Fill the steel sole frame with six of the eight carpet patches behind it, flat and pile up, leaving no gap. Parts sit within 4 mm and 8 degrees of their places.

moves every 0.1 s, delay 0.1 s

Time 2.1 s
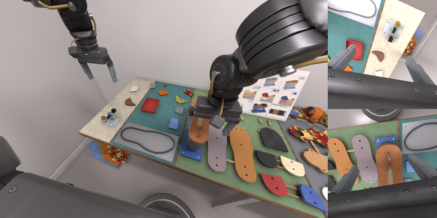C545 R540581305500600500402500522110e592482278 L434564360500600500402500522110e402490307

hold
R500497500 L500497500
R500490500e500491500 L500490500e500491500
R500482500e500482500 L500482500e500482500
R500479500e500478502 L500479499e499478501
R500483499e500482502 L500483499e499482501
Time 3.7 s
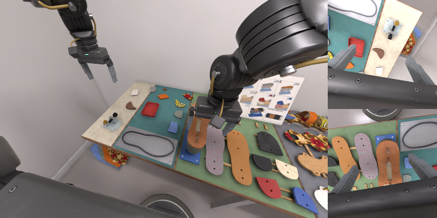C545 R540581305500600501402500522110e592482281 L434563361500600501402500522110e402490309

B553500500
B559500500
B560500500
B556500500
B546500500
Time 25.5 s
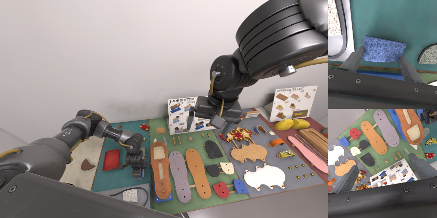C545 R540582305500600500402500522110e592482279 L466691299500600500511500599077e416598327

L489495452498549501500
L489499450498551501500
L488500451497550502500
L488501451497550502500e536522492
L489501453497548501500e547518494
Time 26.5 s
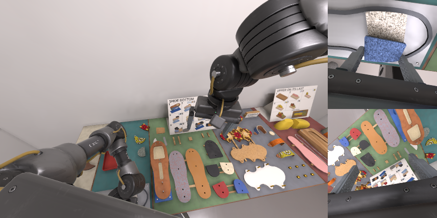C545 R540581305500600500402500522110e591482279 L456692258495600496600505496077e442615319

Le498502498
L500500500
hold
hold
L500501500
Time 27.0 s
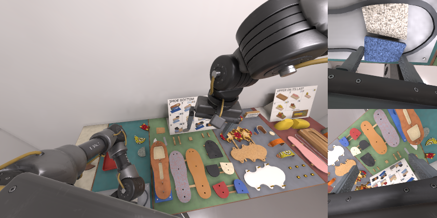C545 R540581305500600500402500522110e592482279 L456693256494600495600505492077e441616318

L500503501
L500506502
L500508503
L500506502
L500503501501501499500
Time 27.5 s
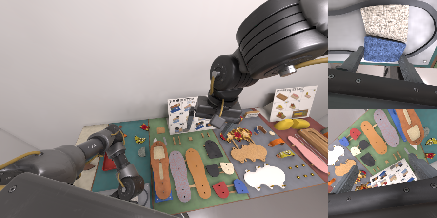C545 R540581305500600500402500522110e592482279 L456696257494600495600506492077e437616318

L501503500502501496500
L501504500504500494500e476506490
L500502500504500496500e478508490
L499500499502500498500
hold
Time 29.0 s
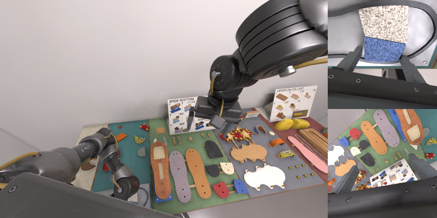C545 R540582305500600500402500522110e592482279 L456695258500600500600500491085e434617317

L500486544500500501521
L499493558
L498497564
L498499565500501499500
L499499565
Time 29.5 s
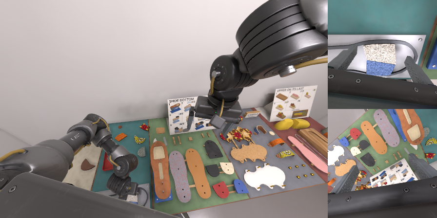C545 R540581305500600500402500522110e592482278 L456690279499600500600501491106e417602325

L500499565e476469507
L501499565e486472508
L500499565500501500500e492477507
L499500565e496482506
L498500565e501484507
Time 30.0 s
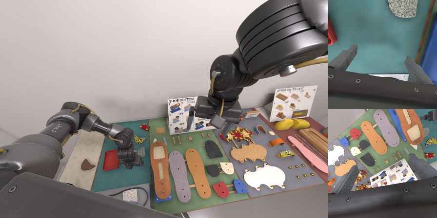C545 R540581305500600500402500522110e591482279 L455689312499600499599500490106e405587329

L499500564e506486508
L500499564501501500500e512489509
L500500563e516492509
L499502558
L499504551
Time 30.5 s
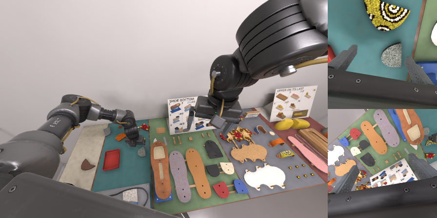C545 R540581305500600500402500522110e592482279 L455690348500600500599500488106e411581334

L499507537
L499509526
L500507512
hold
L500500500
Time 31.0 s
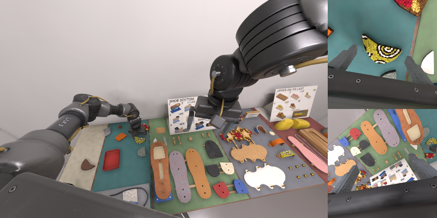C545 R540581305500600500402500522110e592482278 L455693362500600500599500488106e418583335

hold
hold
L499505500
L499510500
L500512499
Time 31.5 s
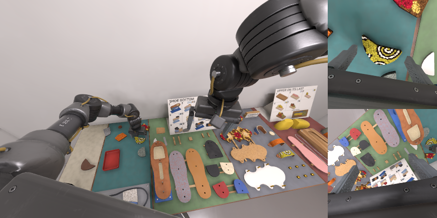C545 R540581305500600500402500522110e592482279 L454695363499600500599501489106e419584335

L501510499500501499500
L500507500
L500505500500500500500
hold
hold
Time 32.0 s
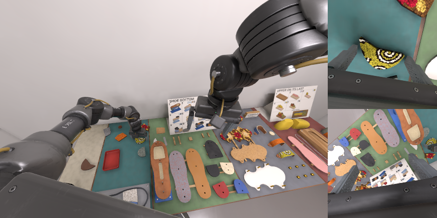C545 R540581305500600500402500522110e592482279 L455698363500600500599500488106e420586334

hold
L499500500500500500460
L499500500500500500460
L500500500500500500460
L500500500500500500460
L500500500500500500490
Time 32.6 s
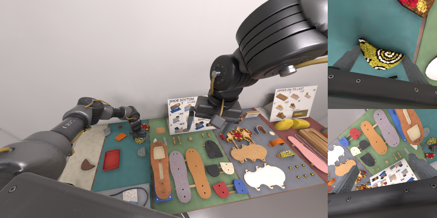C545 R540581305500600500402500522110e592482279 L455698363500600500599500488092e420587334

L500500500500500500490
L500500499500500500490
hold
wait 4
L500489498500499500500
L500480493500496500500
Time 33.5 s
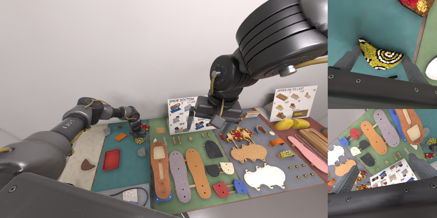C545 R540581305500600500402500522110e592482279 L454698362500600500599500488092e419586334

L499477479500487500500
L497482461500478500500
L497489448500470500500e469500489
L498495441499466500500e475506488
L501499439499464500500
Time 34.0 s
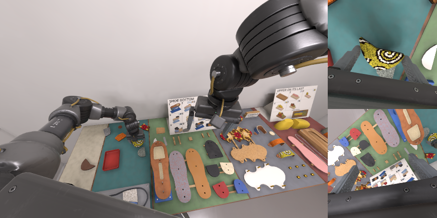C545 R540581305500600500402500522110e592482279 L454690346500600501597500523092e406584330

L503500438499463500500
L506500438500463500500
L508500439500463500500
L510500439499463500500e507521493
L511500440499463500500e515522495
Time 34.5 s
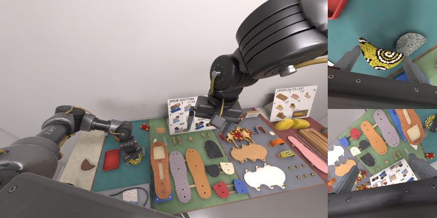C545 R540581305500600500402500522110e592482279 L456689315500600501564499577092e402593324

L514500440500463500500e524526496
L516501440500463500500e536526500
L518501442499464500500e553519507
L519502444499465500500e566517508
L517504453499470501500e567515503
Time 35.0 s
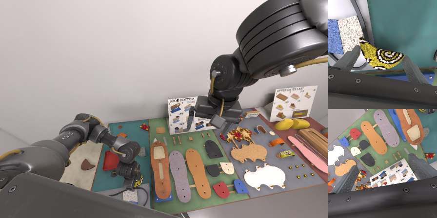C545 R540581305500600500402500522110e592482279 L464689284501600500506500600092e423604325

L514508462499475501500e556516495
L510510474500482501500e535515492
L505511484500490500500e514513491
L502507494500496500500
hold
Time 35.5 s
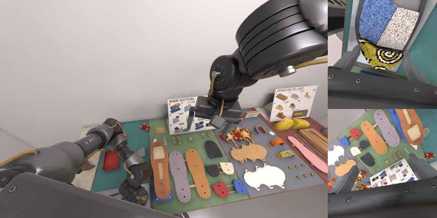C545 R540582305500600500402500522110e591482279 L469694270500600500473500596092e439612322

hold
L501500500
hold
hold
L500501500500499500500
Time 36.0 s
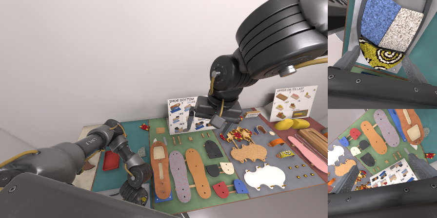C545 R540581305500600500402500522110e592482279 L469694269500600500473500596092e439611322

L499504501
L498507501
L498508500
L500505499
L500504499
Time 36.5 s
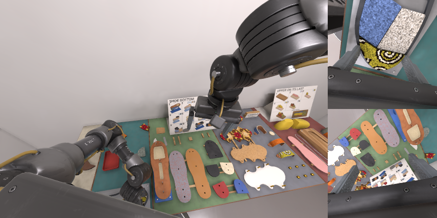C545 R540581305500600500402500522110e592482279 L469696270499600501472499596092e438613321

hold
L500504499498501499510
L500504499498500499508
L501503499498500499500
hold
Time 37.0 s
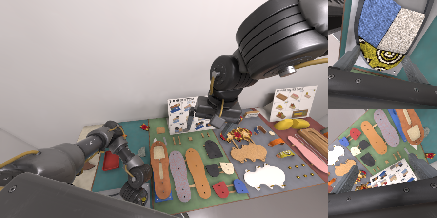C545 R540581305500600500402500522110e592482279 L469697270499600501472498596100e437613321

hold
hold
hold
hold
hold
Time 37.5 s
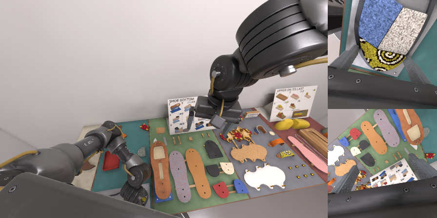C545 R540581305500600500402500522110e592482279 L469697270500600500472500596100e436613321

L499500501500501500489
hold
L500500500500501500500
hold
hold
L500500499500499500500
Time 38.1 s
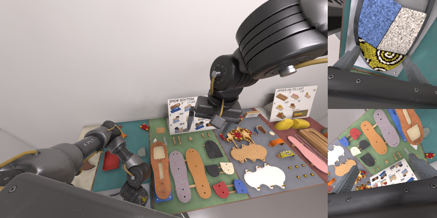C545 R540581305500600500402500522110e592482279 L469697270500600500474500596093e436613321

L499500498
hold
L500500500500500500510
L500500500500500500507
hold
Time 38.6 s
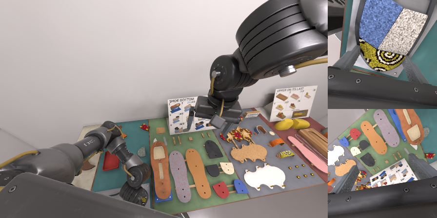C545 R540581305500600500402500522110e592482279 L469697269500600500473500596100e436613321

hold
hold
hold
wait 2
L500490502
L498482505
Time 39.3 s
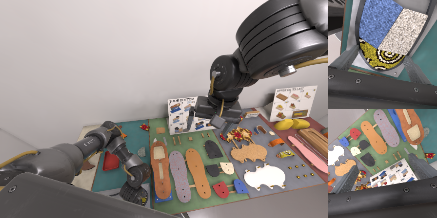C545 R540581305500600500402500522110e592482279 L469696270500600500473500596100e436612321

L493480518500499500500
L487485533500498500484
L484491546500497500500
L484496553500497500500
L487499557500497500500e454469507
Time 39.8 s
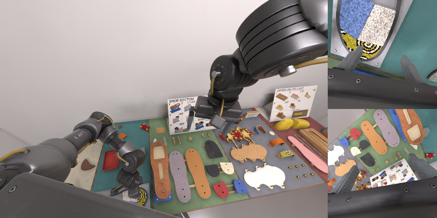C545 R540581305500600500402500522110e592482279 L464689284500600500470500595084e426603327

L491500558500497500500e464472505
L496500557500496499500e476475504
L499499557500496500500
L502499557500497500500
L505501555500497500500
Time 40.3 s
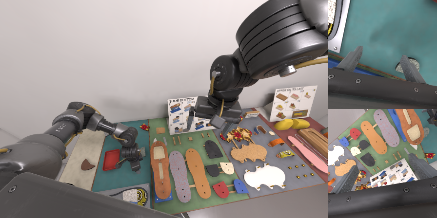C545 R540581305500600500402500522110e592482279 L460689313500600499465500593084e410589330

L507503551
L508505542501498500500
L507507531501498500500e512498505
L505508520
L503505510
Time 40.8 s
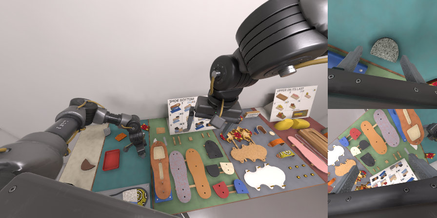C545 R540581305500600500402500522110e592482279 L464692335500600500461500592084e415586333

L501502503
hold
hold
hold
L500506500
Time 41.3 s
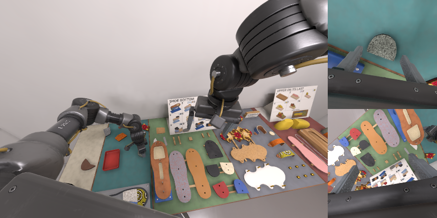C545 R540581305500600500402500522110e592482279 L464693336500600500461500592084e415586333

L500511500
L499512499
L499510500
L500507500
L501505500
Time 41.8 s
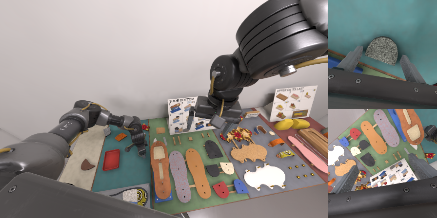C545 R540581305500600500402500522110e592482279 L464698336500600500461500592084e416590332

hold
hold
hold
L500500500500500500460
L500500500500500500460
L500500500500500500460
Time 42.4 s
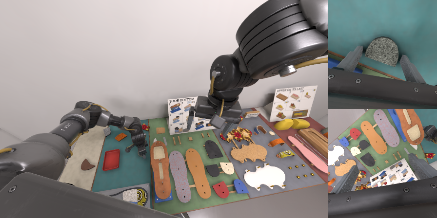C545 R540581305500600500402500522110e592482279 L464699336500600500461500592076e417590332

L500499500500500500460
L500499500500500500490
L500500500500500500490
L500500500500500500490
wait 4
L499490498
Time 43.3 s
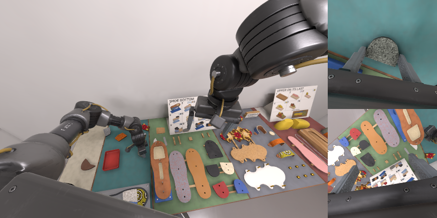C545 R540581305500600500402500522110e592482279 L464698336500600500461500592071e417590332

L497481495
L489478484500502500500
L480482469500503500500
L473488458500504500500e470493491
L470494452499505500500e468497488
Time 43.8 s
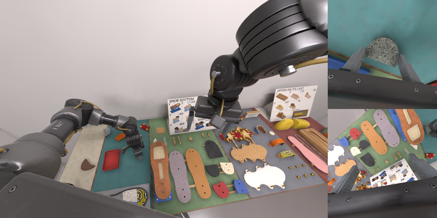C545 R540581305500600500402500522110e592482279 L459690328500600501463499593071e409586331

L469499450498505499500e467501484
L469500450498505499500
L469500449498505499500
L469500449498505498500
L468501449498505498500
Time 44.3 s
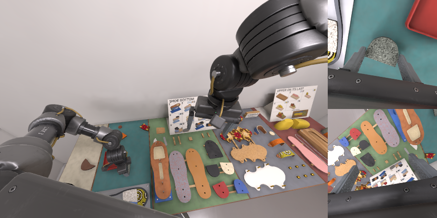C545 R540581305500600500402500522110e592482278 L442689300502600498473503596071e389587319

L468500449498505498500
L469500449498505498500e462499464
L469500449498505498500
L470500451498505498500
L471501454498505498500
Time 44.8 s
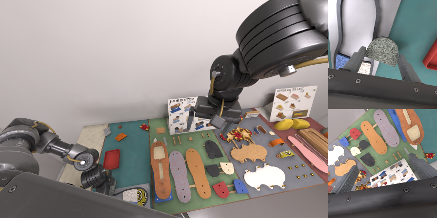C545 R540581305500600500402500522110e592482279 L427690277504600494481506598071e373588305

L474504460499504499500
L479507467500503499500
L486509478500502499500
L492508488e493502484
L497505495
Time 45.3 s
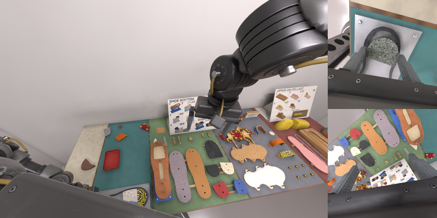C545 R540581305500600500402500522110e592482279 L417693260506600493486508599071e360586286

hold
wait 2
L501501500
L501503500
L500506500
L500507500
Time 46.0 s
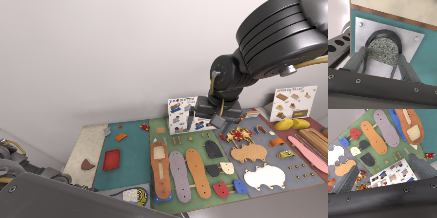C545 R540581305500600500402500522110e592482279 L416694260506600493486508599071e360587285

L500505501
L500503502501500501500
L500503501504500503500
L500504500507501505500
L499503499506500504500
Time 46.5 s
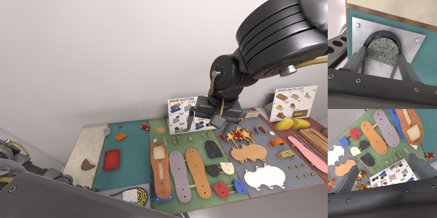C545 R540581305500600500402500522110e592482279 L416696260504600495486506599071e361589285

L497501499503500502500
hold
L498500500500500500510
L500500499500500500508
hold
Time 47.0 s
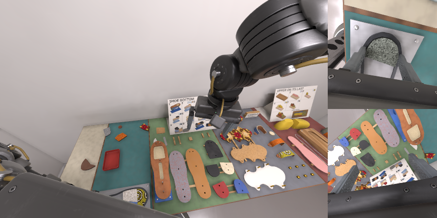C545 R540581305500600500402500522110e592482279 L415697260500600500486500599071e361591283

L500499499
hold
L500500500
hold
hold
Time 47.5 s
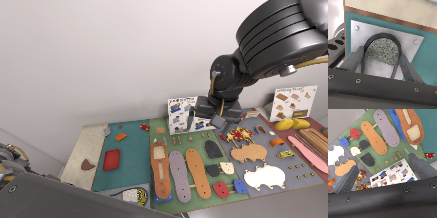C545 R540581305500600500402500522110e592482279 L415697260500600500487500599079e361591283

hold
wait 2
L501490502
L503481506500499500500
L508479521500495500500
L514485538500492500507
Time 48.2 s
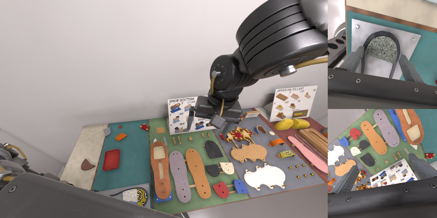C545 R540581305500600500402500522110e592482279 L416692261500600500485500599079e360587284

L518492552500490500500e523497543
L520497557499489501500
L521499559499488501500
L521498560500488501500
L521494558500488500500
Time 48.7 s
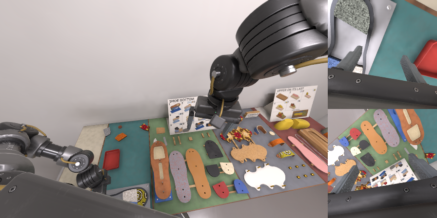C545 R540581305500600500402500522110e592482278 L424689284500600500470500595086e370586301

L520489557500488500500e525488533
L520485557500489501500
L521483557500489501500
L521483556500489500500
L520483555500489500500
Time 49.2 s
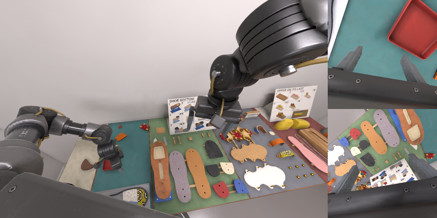C545 R540581305500600500402500522110e592482278 L436683316500600500449500586086e384580319

L519483555500489500500
L520482555500489500500e527487522
L521482556500489500500e529486522
L521483556500489501500e531487521
L520484556500489501500e532490519
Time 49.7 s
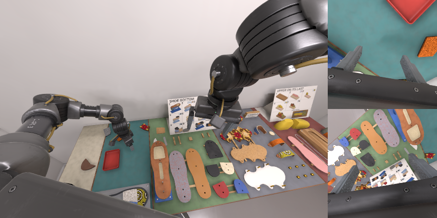C545 R540581305500600500402500522110e592482279 L446674345500600499433501574086e398574330

L520484556501489500500e534491518
L520486556501488500500e538492517
L521487557501488500500
L521489556500489500500
L520491556500489501500
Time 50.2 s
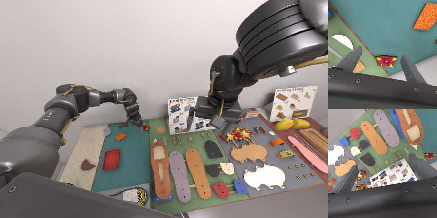C545 R540582305500600500402500522110e592482279 L456667373500600499419501559086e419570338

L518494551501490501500
L515497543501491501500e569502505
L511499533501493500500e567507499
L507500525501495500500e566516492
L505499516e547516490
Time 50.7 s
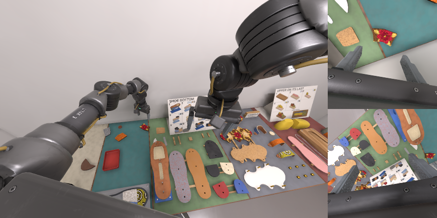C545 R540581305500600500402500522110e592482278 L464665395501600499411501545086e453573339

L503498509e524509494
L500499504501500501500
hold
L499501500
hold
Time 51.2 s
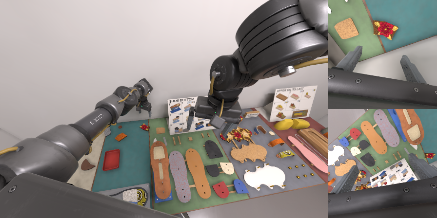C545 R540582305500600500402500522110e592482279 L465664399500600500410500544086e459576338

hold
L500500500
R500504500e500505500 L500504500e499505500
R500511500e500512500 L500511500e499512500
R500520500e500520500 L499520500e499519500
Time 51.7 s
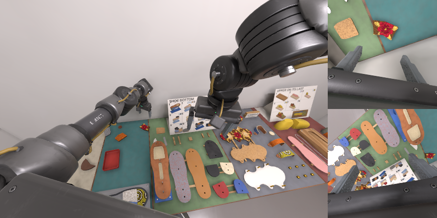C545 R540582305500600500402500522110e592483279 L465664399500600500410500544086e459577338

R500525500e500523502 L500525501e500524499
R500527500e499525503 L500527500e501526499
R500526500e500524502 L501526500e501525499
R500523500e500522500 L500522500e500523500
R500522499e500522500 L500522500e500522500
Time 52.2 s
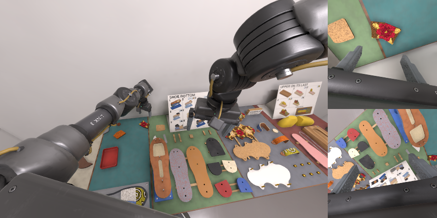C545 R540583305500600500402500522110e592483280 L465666398500600500410500544086e459577338

R500520499e500521499 L500521500e500521500
R500520500e501521500 L500521500e500521500
R500521500e500521500 L500521500e500521500
R500520500e500521500 L500520500e500521500
R500518500e500520497 L500517500e499519501
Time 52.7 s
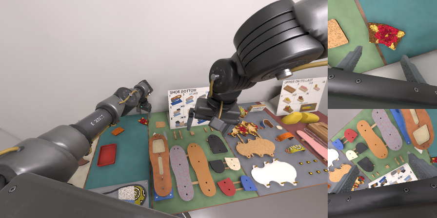C545 R540583305500600500402500522110e592484280 L465666399500600500410500544086e459578338

R500511500e501515495 L500511500e499514502
hold
hold
hold
hold
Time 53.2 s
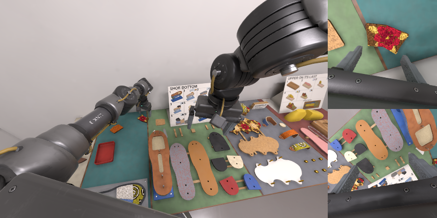C545 R540581305500600500402500522110e592482278 L465664399500600500410500544086e459575338

hold
L500505499
L500510499
L500512499
L500510500
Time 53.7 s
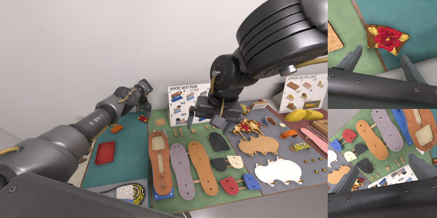C545 R540581305500600500402500522110e592482279 L465667398500600500410500544086e459578337

L500508500
L500505500
L500502500
hold
L500500500500500500460
